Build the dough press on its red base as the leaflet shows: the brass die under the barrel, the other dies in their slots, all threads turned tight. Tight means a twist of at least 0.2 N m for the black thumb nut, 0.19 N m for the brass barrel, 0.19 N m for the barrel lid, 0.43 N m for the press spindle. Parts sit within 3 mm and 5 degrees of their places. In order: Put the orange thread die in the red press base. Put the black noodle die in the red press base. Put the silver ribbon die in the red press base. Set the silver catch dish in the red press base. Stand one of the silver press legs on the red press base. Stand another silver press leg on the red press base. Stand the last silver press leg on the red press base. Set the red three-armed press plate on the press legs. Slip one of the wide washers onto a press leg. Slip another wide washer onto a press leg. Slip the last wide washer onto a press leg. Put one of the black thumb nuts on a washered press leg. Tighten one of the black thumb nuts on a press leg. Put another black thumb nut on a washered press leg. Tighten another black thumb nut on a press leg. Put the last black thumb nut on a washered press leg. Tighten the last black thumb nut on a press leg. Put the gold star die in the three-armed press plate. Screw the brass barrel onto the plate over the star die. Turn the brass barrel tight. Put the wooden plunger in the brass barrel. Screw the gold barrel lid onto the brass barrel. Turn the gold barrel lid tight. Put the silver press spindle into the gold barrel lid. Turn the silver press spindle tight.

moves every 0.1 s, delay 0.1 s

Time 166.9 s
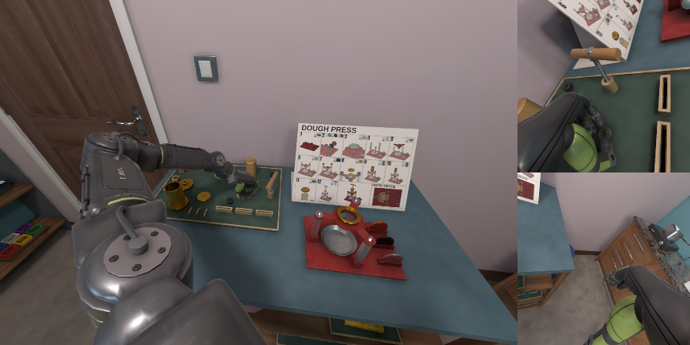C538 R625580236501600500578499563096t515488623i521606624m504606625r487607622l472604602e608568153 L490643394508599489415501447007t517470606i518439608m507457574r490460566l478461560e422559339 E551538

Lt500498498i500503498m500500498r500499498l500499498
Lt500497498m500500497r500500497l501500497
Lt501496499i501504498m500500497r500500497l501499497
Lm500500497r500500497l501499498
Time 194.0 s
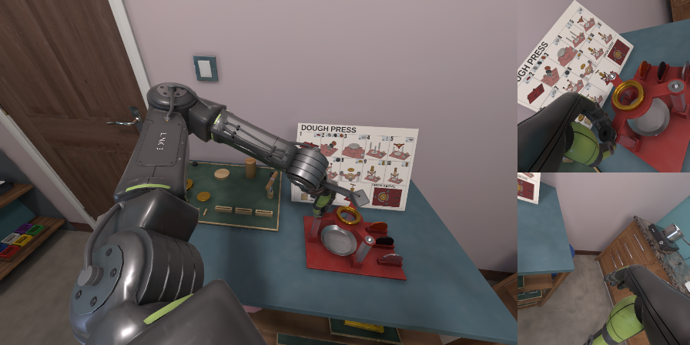C538 R625580236501600500578499563096t515488623i521606624m504606625r487607622l472604602e607568152 L543606344499600500427499432018t516470624i524436625m507437625r490458557l478459551e454539352 E551538

L500498501499537499500
L500498501499536499500
L499498501499534499500
L499498501499533500500e499512502
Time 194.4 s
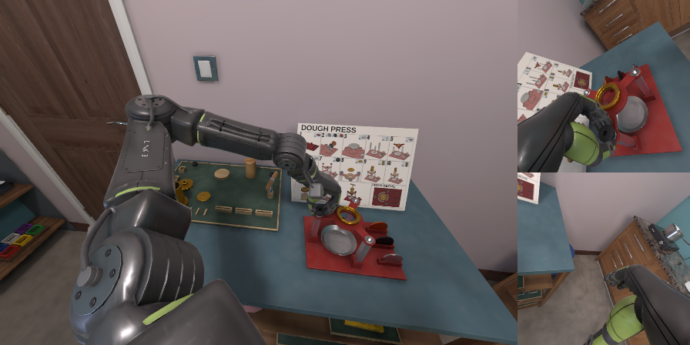C538 R625580236501600500578499563096t515488623i521606624m504606625r487607622l472604602e607568153 L543606344499600501401499484018t516470624i524436625m507437625r490458556l478459551e445543350 E551538

L500499501500535500500e507517505
L500499501500538500500e512518506
L499499500499540500500e520518507
L499499500499545500500
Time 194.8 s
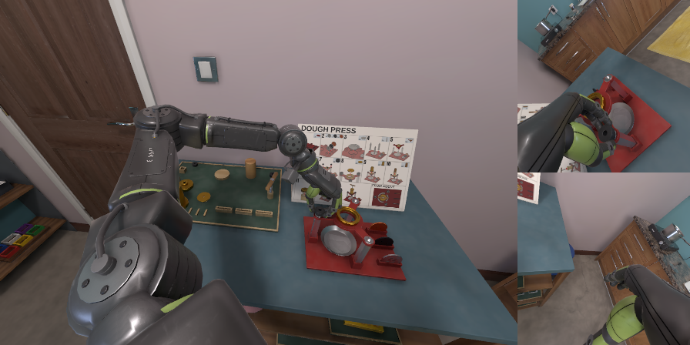C538 R625581236501600500578499563096t515488623i521606624m504606625r487607622l472604602e607568153 L543606345499600501407499537018t516470624i524436625m507437625r490458556l478459551e447550352 E551538

L500499500500551500500
L500499499500555500500t500487496i498509497m499505498r499499500l500499500
L500499499500556500500t499489497i498508498m499504499e552500503
L500499499500557500500t500487496i498509497m500505498
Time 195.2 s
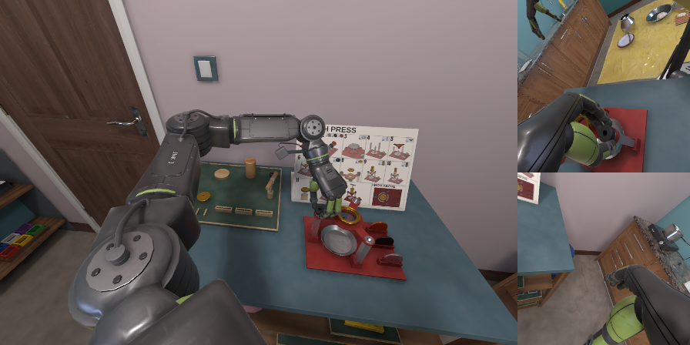C538 R625581236501600500578499563096t515488623i521606624m504606625r487607622l472604602e607568153 L543606345500600500457500590018t516470624i524436625m506437625r490458556l478459551e463554355 E551538

L500499499501557500500t500485495i499510497e553495496
L500499499501556500500m500506498
L500499500501556500500e544489491
L499499499501556501500e537476488
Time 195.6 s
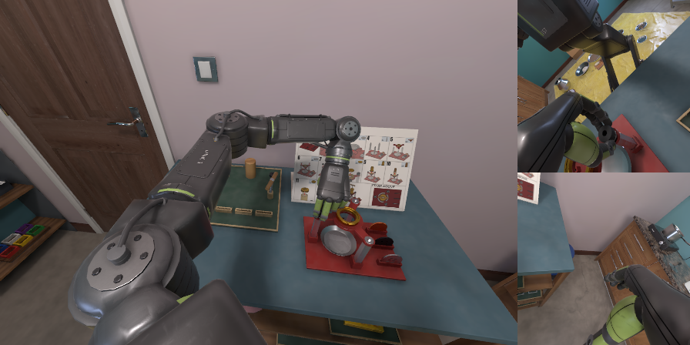C538 R625581236501600500578499563096t515488623i521606624m504606625r487607622l472604602e607568152 L543606344501600499540501591018t515470624i524436625m506437625r489457556l478458551e484554353 E551538

L499499499502556500500e530470487
L499499500502549500500e520480490
L499499500501540500500
L499499501501526500500
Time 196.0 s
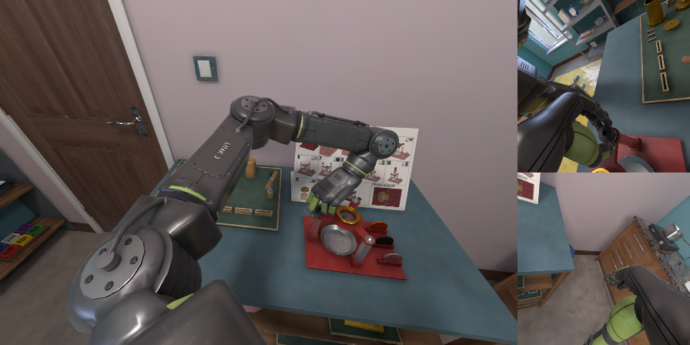C538 R625580236501600500578499563096t515488623i521606624m504606625r487607622l472604602e607568153 L543605344500600499594500534018t515470624i524436625m506437625r489457556l478458551e496543349 E551538

hold
L498499501501502500500t500489497i498508498m500504498
Lt500491498m500503499
Li499507498
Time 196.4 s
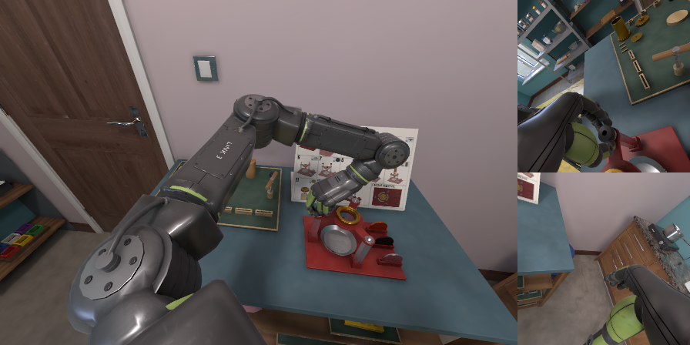C538 R625581236501600500578499563096t515488623i521606624m504606625r487607622l472604602e607568153 L543606344500600499599500512019t515470624i524436626m506437625r489457556l478458551e498543349 E551538

L499499500t500496499i500503499m500501499
Lt500500499i501499500m500499500
Lt500502500i500497500m500497500
Lt500504500i500496500m500496500
L499499500500492500500e501498499
L499499500500480500500t500502500i500497500r500501502l500501501
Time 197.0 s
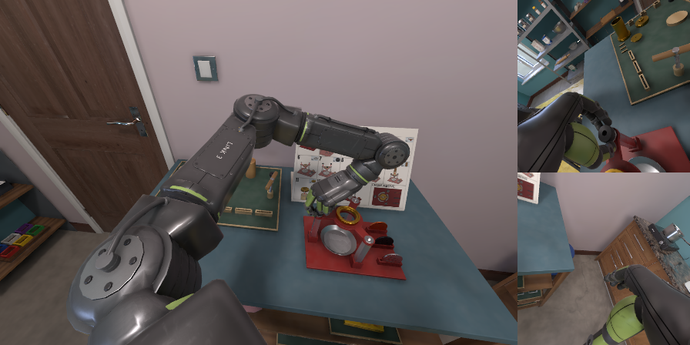C538 R625581236500600500578499563096t515488623i521606624m504606625r487607622l472604602e607568153 L543606344500600500599500512024t515473624i524433626m506434625r489457556l478458551e498543349 E551538

L498499500500465500500m500498500l501502503
L498500501500452500500t500501500r500502506l501502506e486506506
L498500501500446499500r500501504l500501504
L498499501500444499500l500500502e469502509
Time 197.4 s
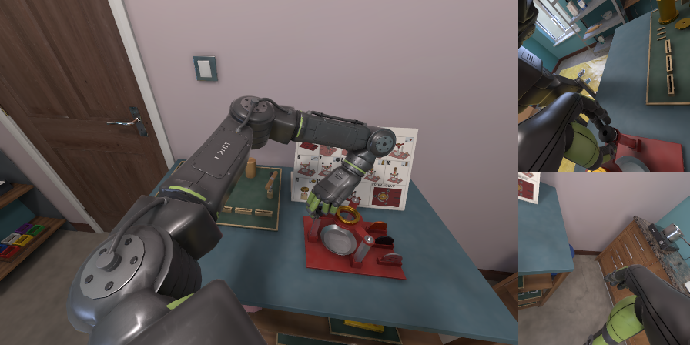C538 R625580236500600500578499563096t515488623i521606624m504606625r487607622l472604602e607568153 L543606344499600500581501558029t515475624i524431626m506431625r490459559l478460554e494544350 E551538

L497499501500444500500r500500502l500500502
L498498500500444500500
L498498500500444499500r500500502e451501506
L498498500500444499500r500500502l501500501
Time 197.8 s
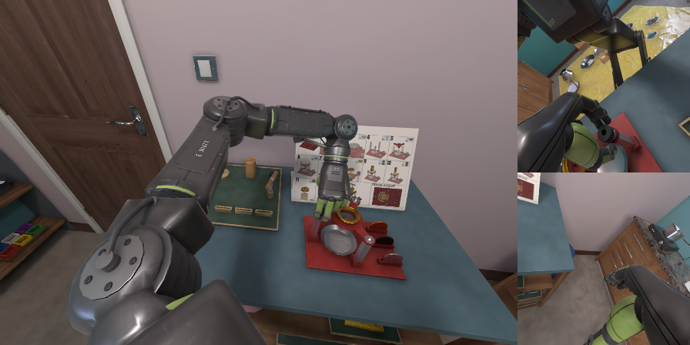C538 R625580236501600500578499563096t515488623i521606624m504606625r487607622l472604602e607568153 L543605345499600500510500600030t515476624i524430626m506431625r490459563l478460558e479545354 E551538

L498499499500444499500r500500502l501500501e448497498
L498499499501444499500
L498498499501450499500r500500501l500501501
L499498498500457499500e469495493
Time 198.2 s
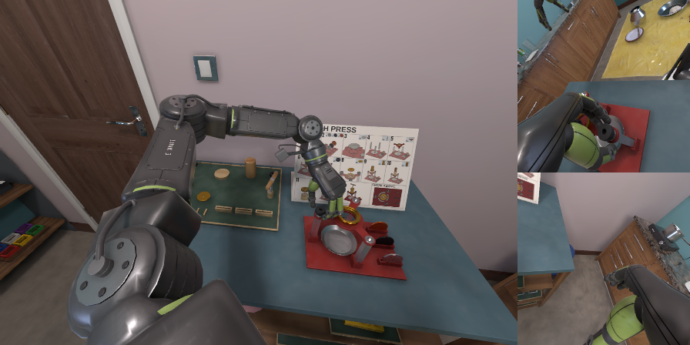C538 R625580236501600500578499563096t515488623i521606624m504606625r487607622l472604602e607568153 L543606345499600500431499573030t515476624i524430626m506431625r490459565l479460559e457544353 E551538

L500499498500461499500
L500499498500463499500
L499499498500466499500e488500496
L499498498500467500500e493507499
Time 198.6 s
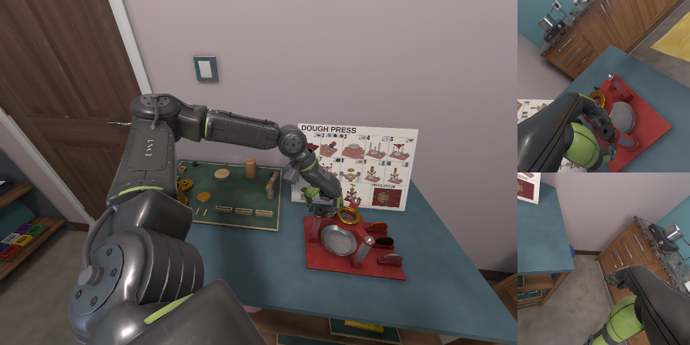C538 R625581236500600500578500563096t515488623i521606624m504606625r487607622l472604602e607568153 L543606345499600500402499519030t515476624i524430626m506431625r490459566l478461560e446543351 E551538

L499498498500466500500e498512501
L500499499500463500500e504513504
L500499500501461500500
L500499500501458500500
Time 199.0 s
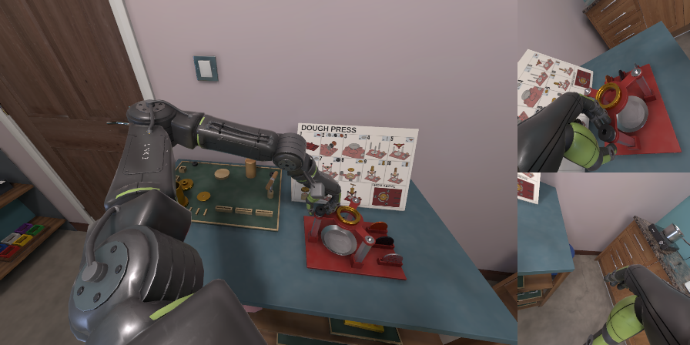C538 R625581236501600500578499563096t515488623i521606624m504606625r487607622l472604602e607568153 L543606344499600499405499468030t515476624i524430626m506431625r490459566l478461560e445547351 E551538

L500499499500454500500
L501499498500449500500
L500499499500446500500e558487503
L500499499501444501500
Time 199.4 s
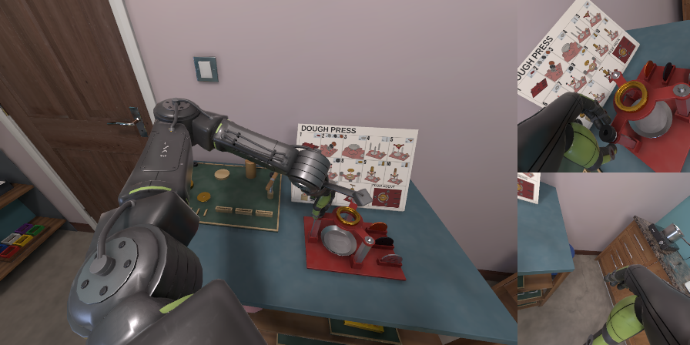C538 R625581236501600500578500563096t515488623i521606624m504606625r487607622l472604602e607568153 L543606344500600499448499415030t515476624i524430626m506431625r490459566l478461560e460545354 E551538

L500499499500444502500e560493495
L500500499500444501500e554482489
L499500500500444501500e548473484
L498498500500447502500e540473482
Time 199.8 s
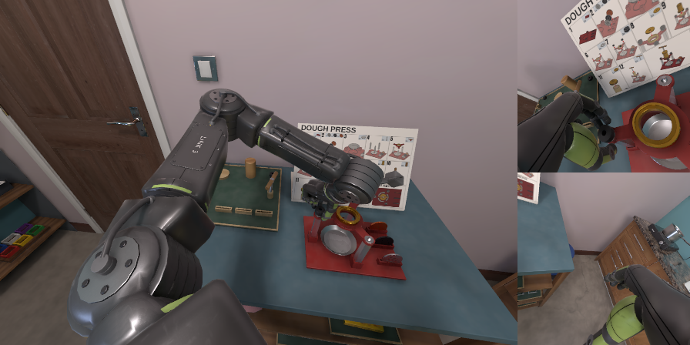C538 R625580236501600500578499563096t515488623i521606624m504606625r487607622l472604602e607568153 L543606344501600499529499404030t515476624i524430626m506431625r490459566l478461560e484539352 E551538

L499497500500456501500e528484486
L499498500500468500500e517492491
L498499500500484500500
hold
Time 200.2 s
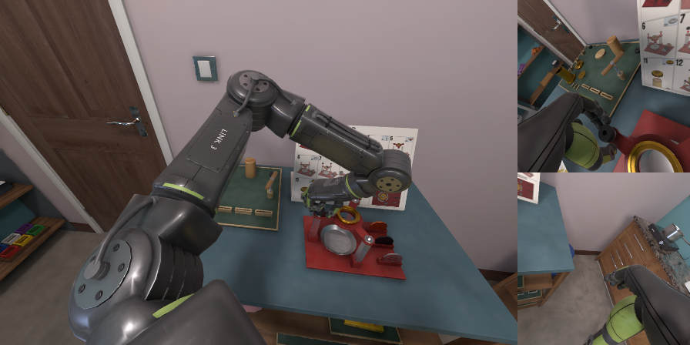C538 R625580236500600500578499563096t515488623i521606624m504606625r487607622l472604602e607568153 L543605344500600500582500443030t515476624i524430626m506431625r490459566l478461560e496531346 E551538

hold
L499499500
Lt500496501i500506500m500504501
hold
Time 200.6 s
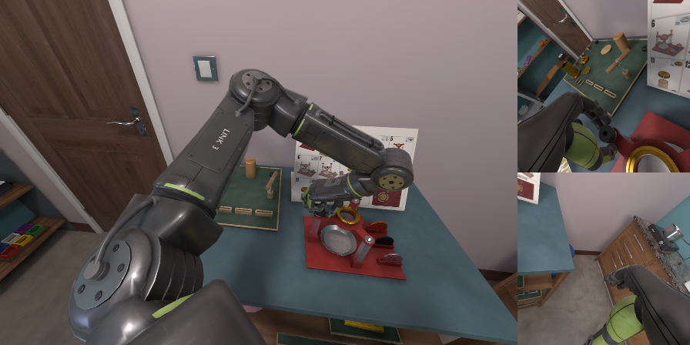C538 R625580236501600500578499563096t515488623i521606624m504606625r487607622l472604602e607568153 L543605344500600500584500445030t515476624i524431626m506431625r490459566l478461560e497531346 E551538

Lt500496500i500506500m500505500
Lt500494500i500505500m500506500
Lt501494499i499504499m500503499
Lt501488497i499506498m500504498r500500498l501499498
L499499500500504500500t502482494i498509497m500506496r500500497
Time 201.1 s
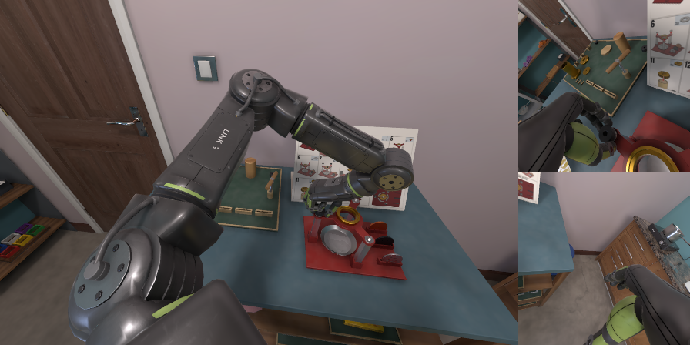C538 R625580236501600500578499563096t515488623i521606624m504606625r487607622l472604602e607568153 L543605344500600500584500445020t515472625i524436626m506436626r490459566l478461560e497531346 E551538

L499499500500515500500m500507497l501499497
L498499500500529500500t502482495i498511497m500508497r500500497
L498499500500543500500r500500497l501500498e480492504
L498499500500552500500l500500498
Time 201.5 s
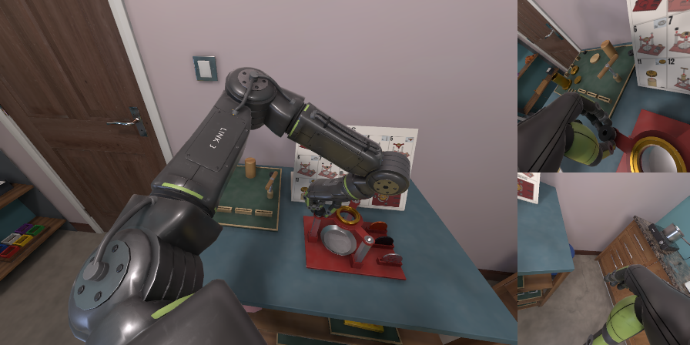C538 R625581236500600500578500563096t515488623i521606624m504606625r487607622l472604602e607568153 L543606344500600500569500427018t515470624i524436626m506437625r490459562l479460557e494530347 E551538

L498499500500555500500r500499497l500500498
L498499500499555500500
L498499500499556500500t501483494r500499497l500499498e442516511
L498499500500555499500
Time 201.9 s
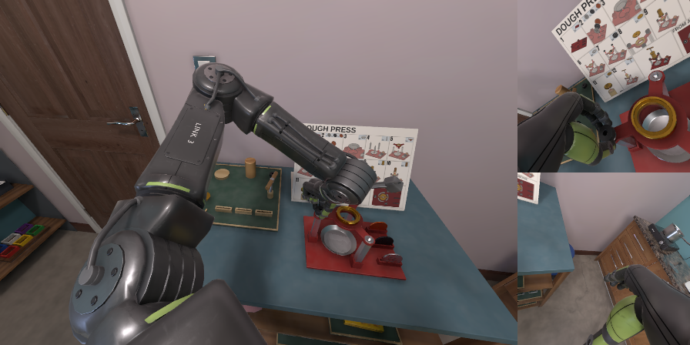C538 R625581236500600500578499563096t515488623i521606624m504606625r487607622l472604602e607568153 L543606344499600500494500400018t515470625i524436626m506437625r490459559l479460554e477530350 E551538

L498499500500553499500
L498499500500550500500r500499498l500499498e450517497
L498499500500544499500
L499499500499538499500
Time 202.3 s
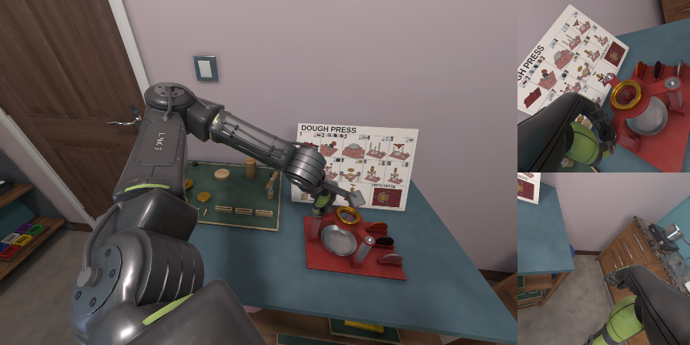C538 R625581236500600500578499563096t515488623i521606624m504606625r487607622l472604602e607568152 L543606344499600500424499435018t515470624i524436626m506437625r490458557l478459552e453538351 E551538

L499499500499536500500
L499499501500535500500
L499499501500533500500e496512501
L499499501499532500500e501518503
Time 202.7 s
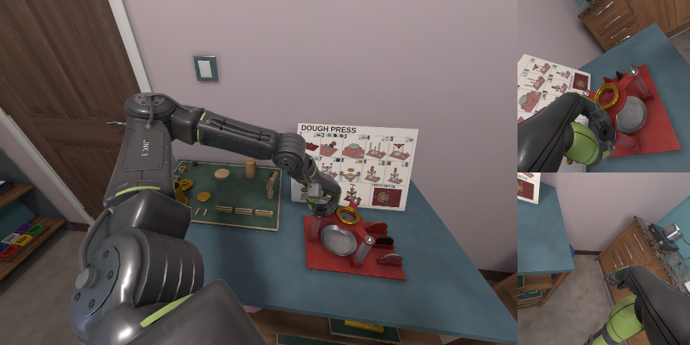C538 R625581236501600500578499563096t515488623i521606624m504606625r487607622l472604602e607568153 L543606344500600501401500487018t515470624i524436626m506437625r490458556l478458551e445542350 E551538

L499499501499534500500e505518504
L499499500500538500500e513519506
L499499500500541500500e520518507
Re500499500 L500500500500546500500
